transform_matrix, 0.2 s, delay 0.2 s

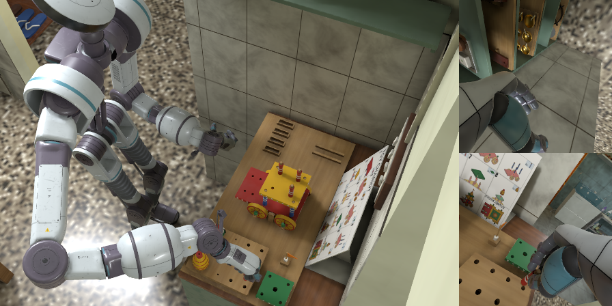R 661 -408 980, 0 0 -100, 99 -14 0, 5, tips 21 45 153, 33 70 154, 8 71 154. L 332 275 712, -44 83 -34, -71 -9 70, 56, tips 22 -19 153, 30 -96 155, 6 -96 154. Base. Camera 834 -949 2585, -19 50 -84, 95 31 -3
right matrix: 0.138 0.990 -0.001 0.661 0.990 -0.138 0.001 -0.408 0.001 -0.001 -1.000 0.980; gripper: 0.005; thumb: 0.021 0.045 0.153; index: 0.033 0.070 0.154; middle: 0.008 0.071 0.154
left matrix: -0.547 -0.713 -0.439 0.332 -0.550 -0.089 0.831 0.275 -0.631 0.696 -0.343 0.712; gripper: 0.056; thumb: 0.022 -0.019 0.153; index: 0.030 -0.096 0.155; middle: 0.006 -0.096 0.154
base: 0.000 0.000 0.000

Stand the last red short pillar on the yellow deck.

right matrix: 0.139 0.990 0.008 0.663 0.990 -0.139 -0.003 -0.304 -0.002 0.008 -1.000 1.042; gripper: 0.000; thumb: 0.023 0.060 0.148; index: 0.032 0.063 0.151; middle: 0.008 0.063 0.151
left matrix: -0.548 -0.712 -0.439 0.332 -0.550 -0.089 0.830 0.275 -0.630 0.696 -0.343 0.711; thumb: 0.022 -0.020 0.153
